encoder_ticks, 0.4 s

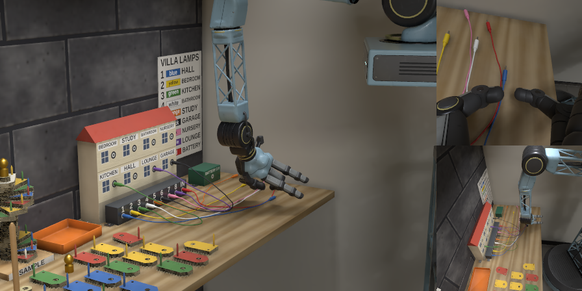R joints 19 78 -3 105 95 -37 85, 448 -351 54, -31 -57 -76, -93 36 11, 16, tips 0 -21 157, 30 125 157, 0 19 160, -30 125 156. Torso joints 826. Base. Camera 234 1792 709, 17 -96 -23, -98 -17 0
2265,2937,2011,3248,3128,1630,3019,16,0,-21,157,30,125,157,0,19,160,-30,125,156,826,0,0,2048

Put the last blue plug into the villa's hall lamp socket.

2276,2945,2011,3234,3135,1631,3008,17,0,-21,157,30,125,157,0,19,160,-30,126,156,826,0,0,2048
